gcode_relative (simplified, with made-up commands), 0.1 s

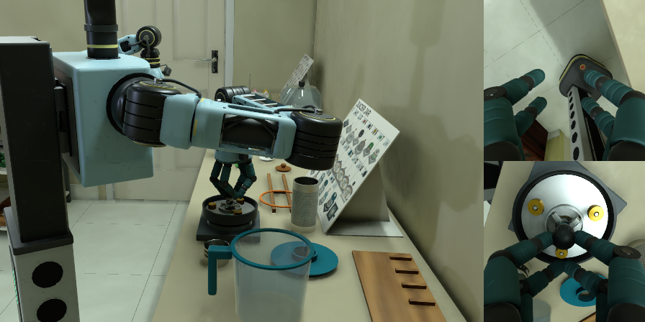R 321 -74 102, 0 -4 -100, 100 4 0, 18, tips 18 -17 130, 19 16 130, -19 5 126, -19 -6 127. L 289 392 215, 0 0 -100, 47 -88 1, 42, tips 18 29 131, 19 -29 131, -19 -29 131, -19 29 131. Base. Camera -199 -992 521, 48 82 -31, 87 -50 2

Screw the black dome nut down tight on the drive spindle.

T1 G91 G1 X-3.0 Y2.1 Z0.8 A0.0 B-0.1 C-12.6 S2.7
T2 G91 G1 X0.0 Y0.0 Z0.0 A0.0 B0.0 C0.0 S42.5
